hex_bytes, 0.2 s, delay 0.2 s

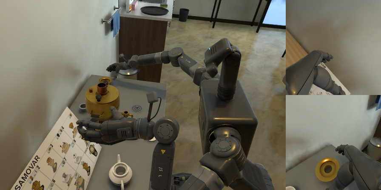R -190 823 1335, -62 73 -31, -44 1 90, 96, tips 15 -23 117, 21 117 118, 4 117 118, -13 118 115, -28 114 95. L -115 456 488, -65 24 72, 74 1 67, 96, tips 15 12 123, 21 -106 124, 4 -106 125, -13 -107 122, -28 -104 102. Base. Camera 921, 4 60 80, 100 -6 0

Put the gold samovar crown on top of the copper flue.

7FC7FF805800800800000800800800800800800800800800800800800800800800800800800800800800000800800800800800800800800800800800800800800800800800800
